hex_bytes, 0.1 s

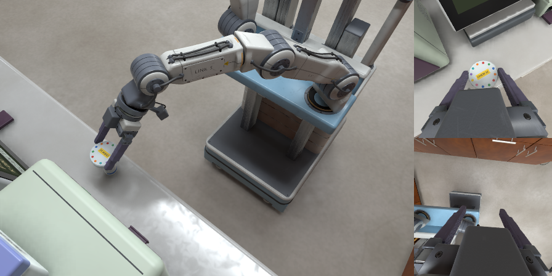R -118 463 763, 0 100 0, -78 0 62, 80. L -233 657 380, -53 80 -28, -46 0 89, 71. Camera 767, 2 84 54, 100 -2 0

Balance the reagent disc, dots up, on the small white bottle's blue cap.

8008008008008008000007FA813818800800800266
